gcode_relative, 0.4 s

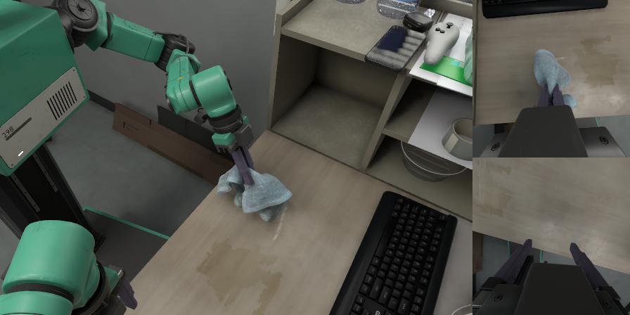R 448 -277 183, 0 0 -100, 0 -100 0, 80. L 517 124 105, 41 -11 -90, -20 -98 3, 6. Camera 669 -357 739, -24 62 -75, 93 37 0

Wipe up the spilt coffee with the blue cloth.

T2 G91 G1 X0.0 Y0.0 Z0.0 A0.0 B0.0 C0.0 S5.6
